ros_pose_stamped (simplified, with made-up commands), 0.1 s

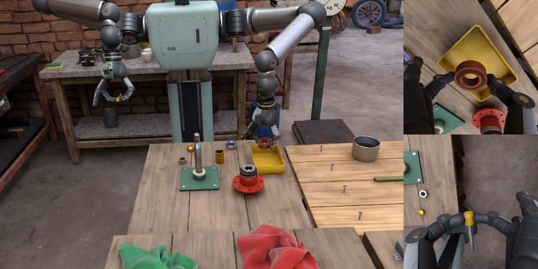R 436 -244 1041, 28 0 -96, -1 -100 0, 8, tips 0 -16 129, 23 78 145, 0 9 131, -23 78 145. L 486 297 866, -1 0 -100, 72 69 0, 45, tips 0 32 145, 23 -81 144, 0 -31 146, -23 -87 141. Base. Camera 1661 84 1544, -88 -2 -47, 1 100 -5
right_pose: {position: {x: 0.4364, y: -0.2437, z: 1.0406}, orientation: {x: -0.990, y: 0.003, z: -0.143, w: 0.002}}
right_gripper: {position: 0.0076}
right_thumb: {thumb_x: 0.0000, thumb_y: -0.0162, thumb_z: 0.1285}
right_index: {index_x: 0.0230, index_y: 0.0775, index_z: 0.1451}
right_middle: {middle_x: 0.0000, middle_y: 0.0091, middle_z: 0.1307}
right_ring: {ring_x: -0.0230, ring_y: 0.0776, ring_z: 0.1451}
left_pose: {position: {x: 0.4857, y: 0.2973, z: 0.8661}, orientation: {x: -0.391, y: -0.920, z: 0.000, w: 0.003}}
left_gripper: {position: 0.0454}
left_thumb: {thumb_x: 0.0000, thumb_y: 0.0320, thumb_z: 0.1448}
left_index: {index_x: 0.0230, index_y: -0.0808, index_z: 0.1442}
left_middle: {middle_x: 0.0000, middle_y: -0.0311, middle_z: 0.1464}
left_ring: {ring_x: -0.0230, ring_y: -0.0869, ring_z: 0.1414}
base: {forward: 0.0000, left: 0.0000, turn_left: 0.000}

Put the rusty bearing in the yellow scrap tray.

right_pose: {position: {x: 0.4364, y: -0.2441, z: 1.0408}, orientation: {x: -0.990, y: 0.003, z: -0.143, w: 0.002}}
right_gripper: {position: 0.0000}
right_thumb: {thumb_x: 0.0000, thumb_y: -0.0068, thumb_z: 0.1238}
right_index: {index_x: 0.0230, index_y: 0.0783, index_z: 0.1451}
right_middle: {middle_x: 0.0000, middle_y: -0.0067, middle_z: 0.1199}
right_ring: {ring_x: -0.0230, ring_y: 0.0783, ring_z: 0.1451}
left_pose: {position: {x: 0.4833, y: 0.3033, z: 0.8503}, orientation: {x: -0.391, y: -0.920, z: 0.000, w: 0.003}}
left_gripper: {position: 0.0309}
left_thumb: {thumb_x: 0.0000, thumb_y: 0.0231, thumb_z: 0.1430}
left_index: {index_x: 0.0230, index_y: -0.0804, index_z: 0.1443}
left_middle: {middle_x: 0.0000, middle_y: -0.0155, middle_z: 0.1426}
left_ring: {ring_x: -0.0230, ring_y: -0.0891, ring_z: 0.1399}
base: {forward: -0.0001, left: 0.0000, turn_left: 0.000}
